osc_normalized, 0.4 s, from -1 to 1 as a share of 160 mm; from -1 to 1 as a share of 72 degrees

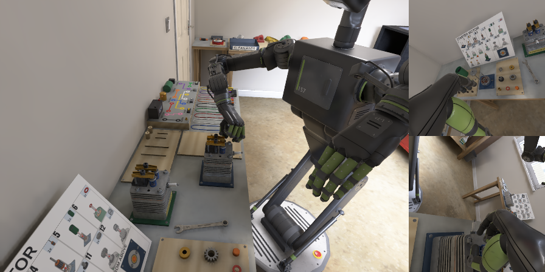R 373 -86 133, 33 17 -93, -40 91 2, 10, tips 18 30 106, 17 65 108, 6 43 74, -10 40 66, -21 39 60. L 405 344 339, 0 0 -100, -100 0 0, 96, tips 15 12 123, 21 -106 124, 4 -106 125, -13 -107 122, -28 -104 102. Base. Camera 780 530 652, -36 -74 -56, -90 43 2

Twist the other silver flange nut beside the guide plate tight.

[0.148, 0.049, 0.289, -0.088, 0.088, 0.124, 0.79, 0.000, 0.000, 0.000, 0.000, 0.000, 0.000, 0.000, 0.000, 0.000, 0.000, 0.000, 0.000, 0.000, 0.000, 0.000, -0.001, -0.004, 0.001, 0.000, 0.000, 0.000, -1.00, 0.000, 0.000, 0.000, 0.000, 0.000, 0.000, 0.000, 0.000, 0.000, 0.000, 0.000, 0.000, 0.000, 0.000, 0.000, 0.000, 0.000, 0.000]
